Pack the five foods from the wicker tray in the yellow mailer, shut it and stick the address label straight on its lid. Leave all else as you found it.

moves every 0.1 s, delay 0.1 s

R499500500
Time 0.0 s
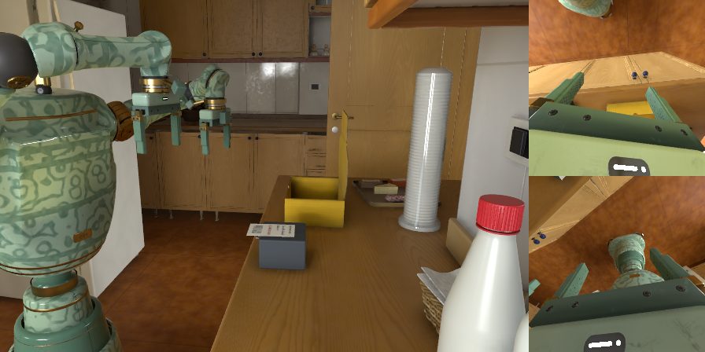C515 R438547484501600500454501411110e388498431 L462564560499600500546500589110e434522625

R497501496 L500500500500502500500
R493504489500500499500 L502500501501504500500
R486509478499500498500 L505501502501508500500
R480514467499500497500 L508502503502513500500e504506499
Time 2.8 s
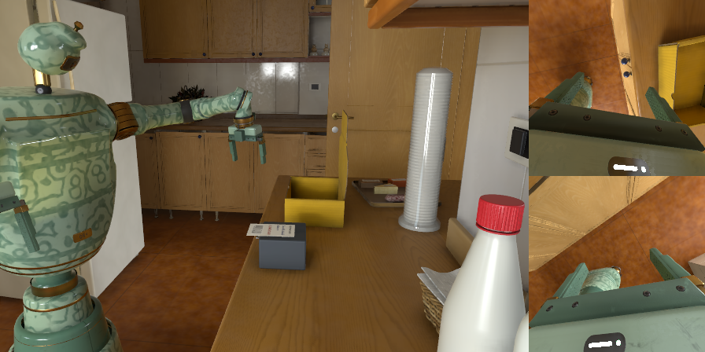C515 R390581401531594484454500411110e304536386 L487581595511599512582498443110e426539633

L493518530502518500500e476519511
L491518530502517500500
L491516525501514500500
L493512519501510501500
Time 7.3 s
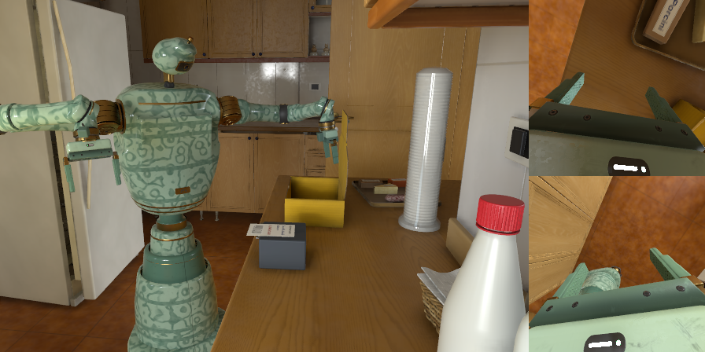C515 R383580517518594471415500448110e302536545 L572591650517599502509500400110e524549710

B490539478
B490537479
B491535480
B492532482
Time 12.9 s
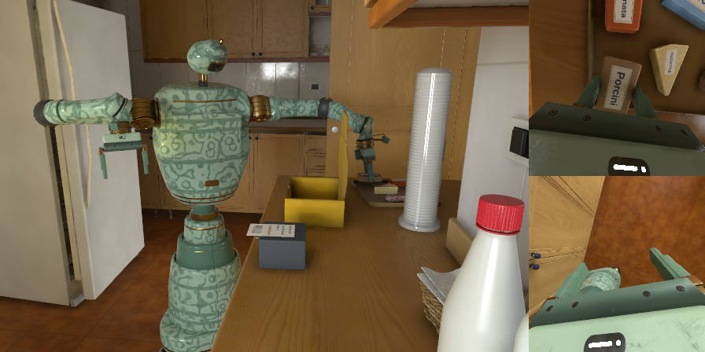C515 R393580548514594468408500461110e318536591 L605606635518598498492500400054e570541703

L452474497502502503500
L449476496501502503500
L449478495501502503500
L448479494502502503500
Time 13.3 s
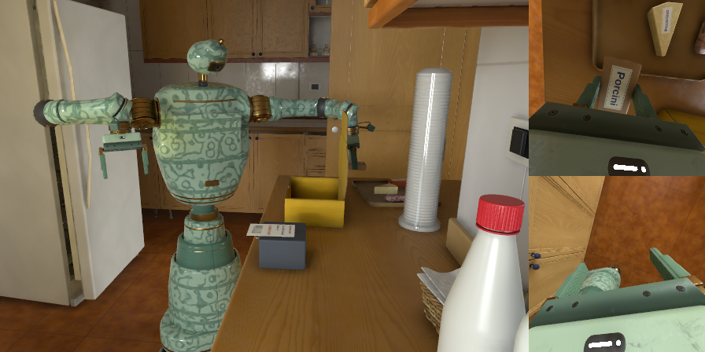C515 R393580548514594468408500461110e318536591 L586594634514599499490501400054e569541706

L447480491
L447481487501501502500
Re500501500 L448484483500502502500e506482472
L449487479
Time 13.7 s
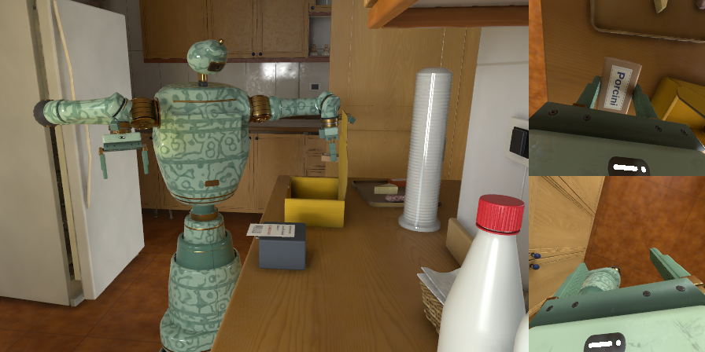C515 R393580548514594468408500461110e318536591 L565585630512599501488502401054e571538701

L452489473500501501500
L456493466500502501500
L463498458500502500500
L471503453499501499500
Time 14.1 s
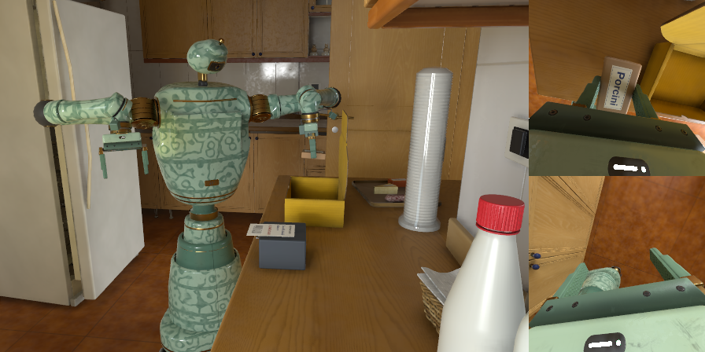C515 R393580548514594468408500461110e318536591 L545581619511599500486502401054e573528683

L480507449498501498500e489487444
L488511446498501498500e486494446
L496513447498501498500e486501453
L501514450498501498500
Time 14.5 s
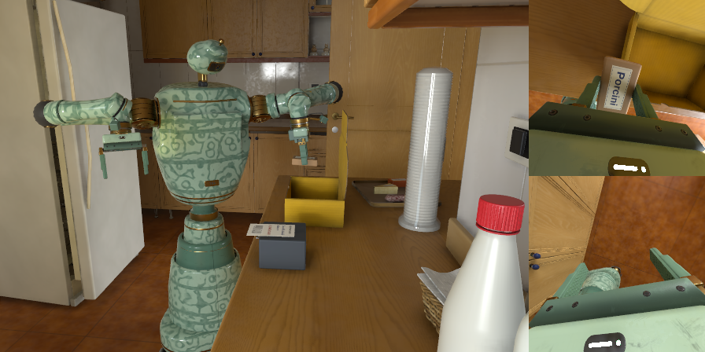C515 R393581548514594468408500461110e318537591 L537583598515599499484502401054e568523658

L504512458498501498500
L504509470
L502505483
L501502493
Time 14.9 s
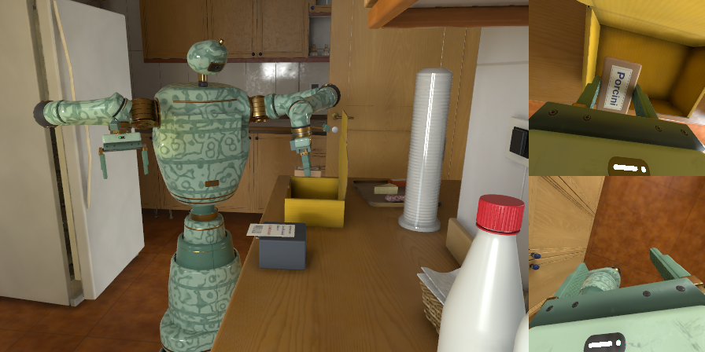C515 R393581548514594468408500461110e318537591 L538589580517599498483501401054e563525644

hold
L500500500499500499500
hold
hold
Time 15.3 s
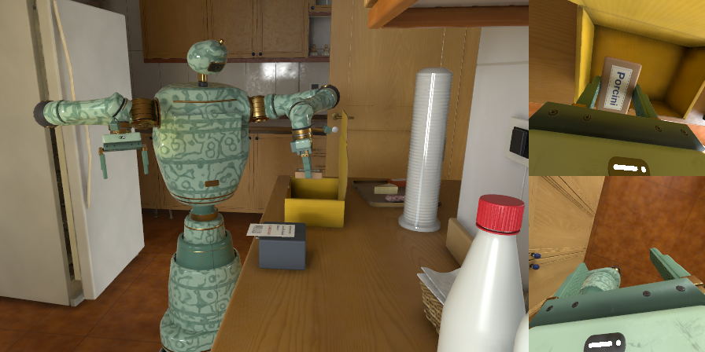C515 R393580548514594468408500461110e318537591 L538589578518598497483500401054e563526643

L501505501
L503513501
L505523502500499501500
L506530503
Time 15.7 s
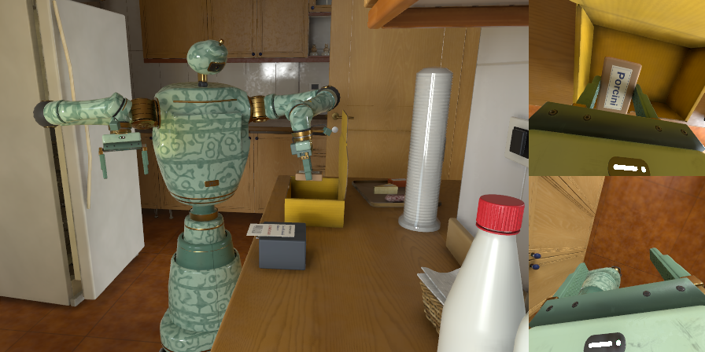C515 R393580548514594468408500461110e318537591 L539592578518598497483500401054e563527643

L506534503500499500500
L507535503500498500500
L505531502
L503525501
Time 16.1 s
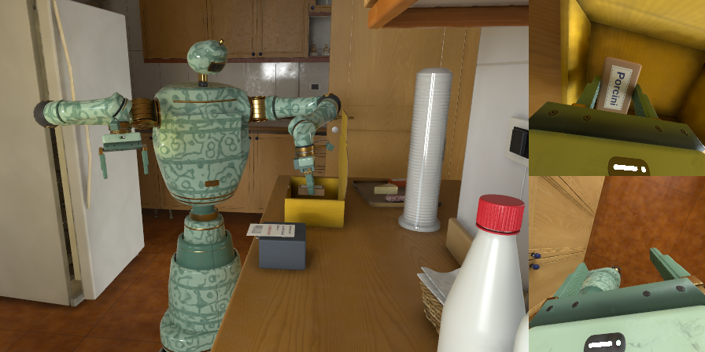C515 R393580548514594468408500461110e318537591 L541606580517598498485500401054e565535644

L501518501
L500512501
L500507501
L500502500
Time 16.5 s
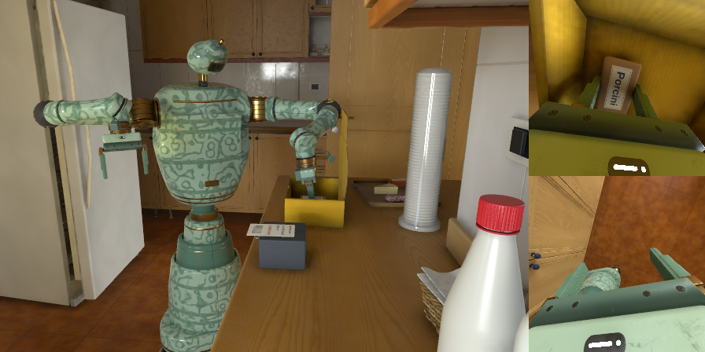C515 R393580548514594468408500461110e318537591 L542615580517599498485500401054e565540643

hold
hold
L500501500500500500510
hold
hold
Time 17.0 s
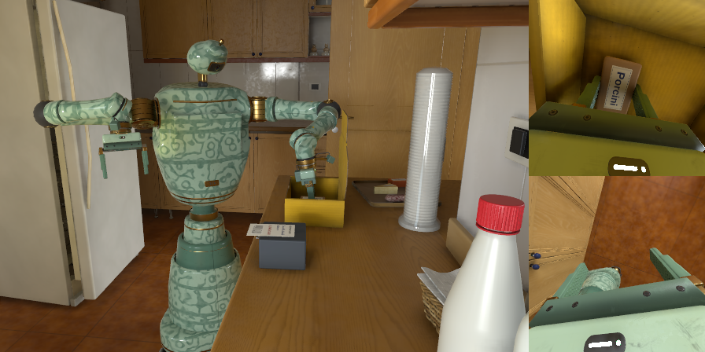C515 R393580548514594468408500461110e318537591 L542615580517598497485500401064e565540643

hold
L500495501
L500488501
L500476500
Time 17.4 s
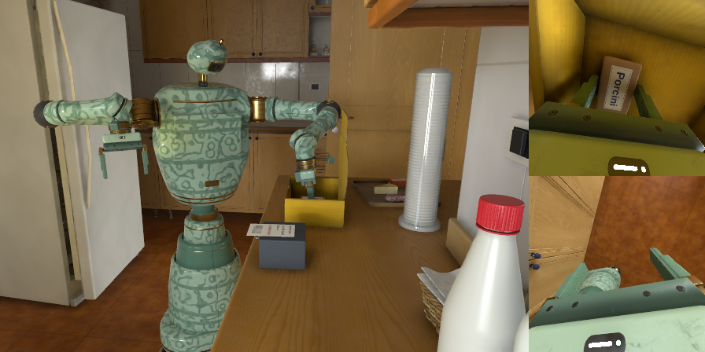C515 R393580548514594468408500461110e318537591 L542615580517598497485500401064e565540643

L499463500
L498455505
L497453513e503472513
L496459525e505473520
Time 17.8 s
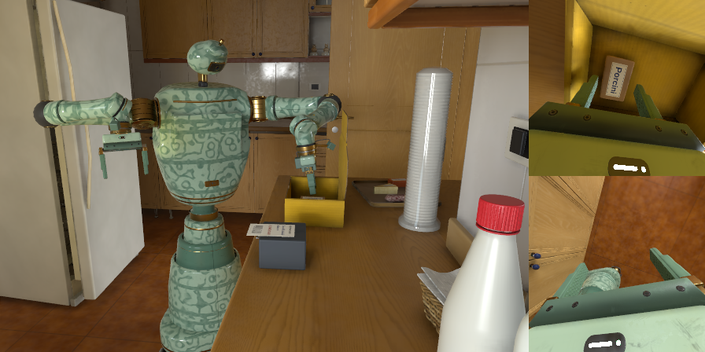C515 R393581548514594468408500461110e318537591 L542601580517598497485500401064e565533645

L495469539501499500500
L498478548
L503482551502498500500
L510485551502497500500
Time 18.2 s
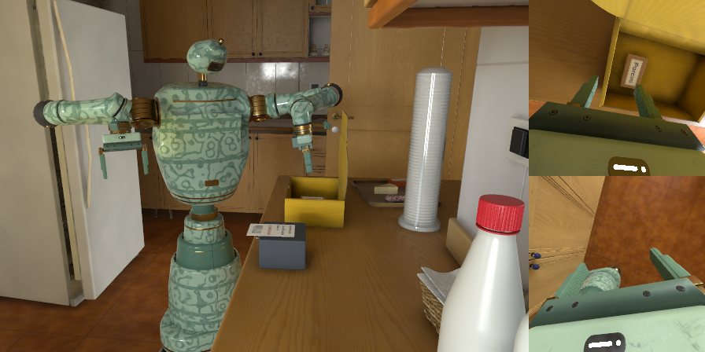C515 R393581548514594468408500461110e318536591 L540587595517598497486500401064e569524658

L518488550
L526492547502498501500
L533495543502497501500
L539498538501497500500
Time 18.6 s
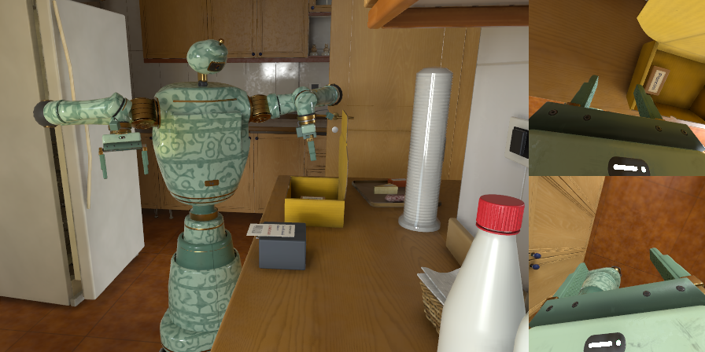C515 R393580548514594468408500461110e318536591 L547581615517599499489501401064e572527680

L544501533501497499500
L548503528501497499500
L550505523501497500500
L551506519501496500500
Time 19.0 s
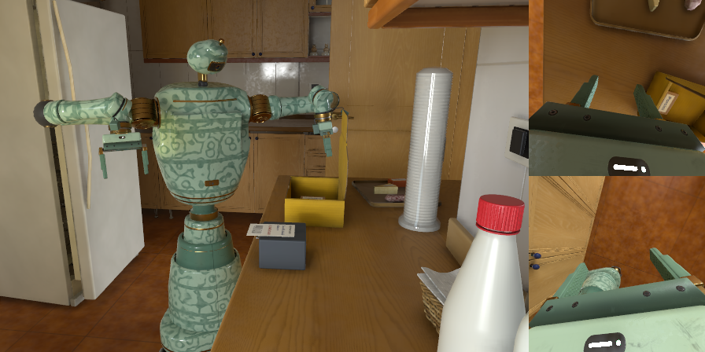C515 R393580548514594468408500461110e318536591 L565581629517599500493501400064e571536699

L552507516501496499500
L553508514500497499500
L554508511500497499500
L554509508500497499500
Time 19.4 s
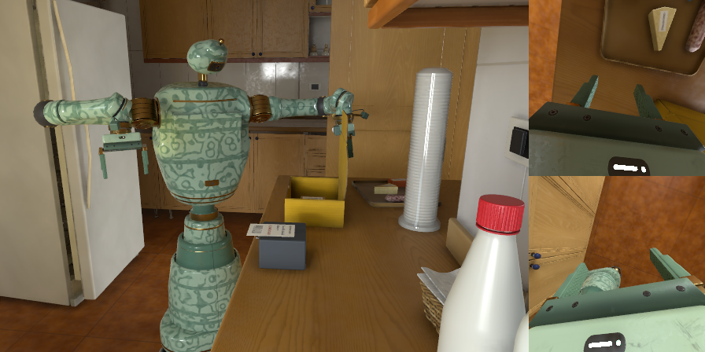C515 R393580548514594468408500461110e318536591 L586584636516599501498501400064e569540706

L554509505500496499500
L553509502499496499500
L554509500499497499500
L553510499499497499500
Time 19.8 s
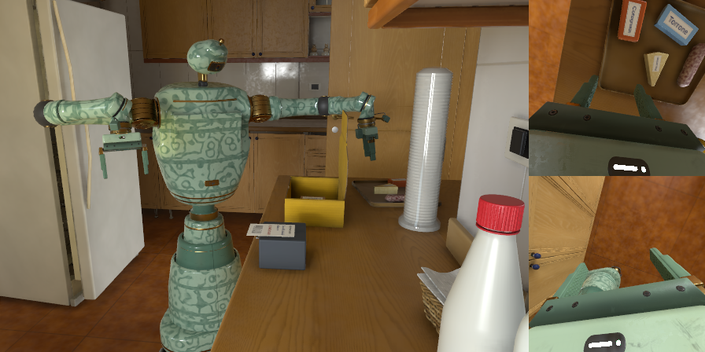C515 R393580548514594468408500461110e318536591 L609587638516599502503501400064e570539703

Re500501500 L550509497499497499500e506489471
L541507497499497498500e505490472
L530504498e503494478
L517503499e501498487
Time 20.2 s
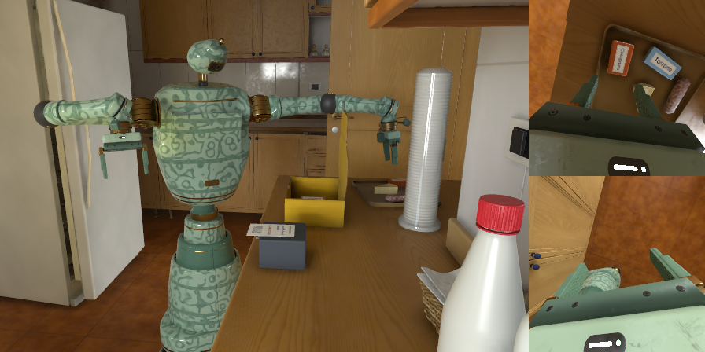C515 R393580548514594468408500461110e318537591 L629591637516599501508500400064e573535691

L508501500
hold
hold
L500500501500499500500
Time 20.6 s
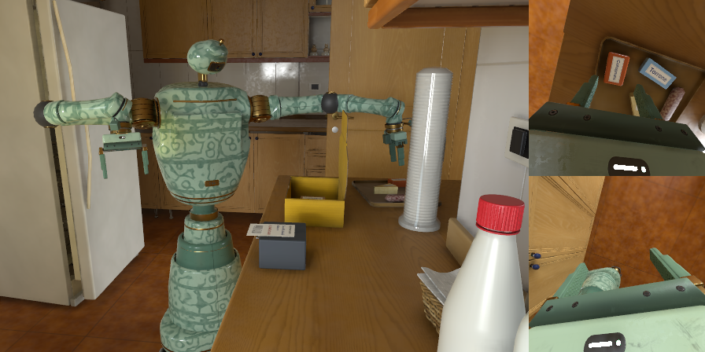C515 R393580548514594468408500461110e318537591 L634592636517598501508500400064e573535687

hold
hold
L501507500500500500495
L503516500
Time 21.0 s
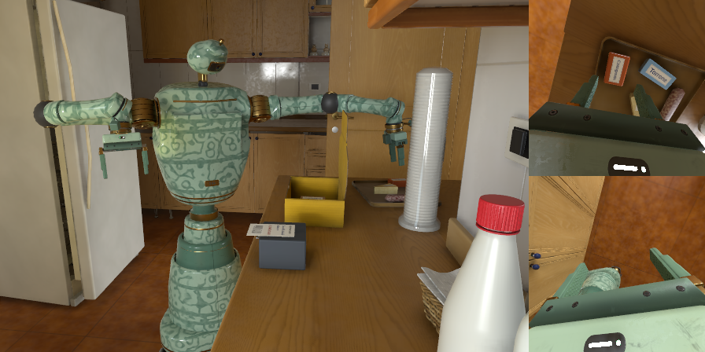C515 R393580548514594468408500461110e318537591 L634592637517599501509500400064e573535687

L505527500
L506534501
L506533501
L505528501
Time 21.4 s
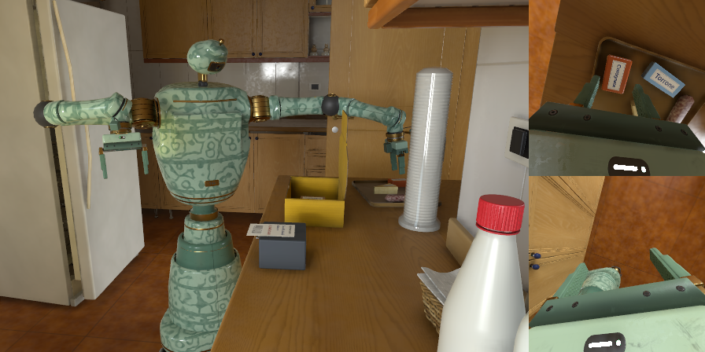C515 R393580548514594468408500461110e318537591 L636603637517599501509500400059e573537684

L503522500
L502516500
L501508500
L500502500
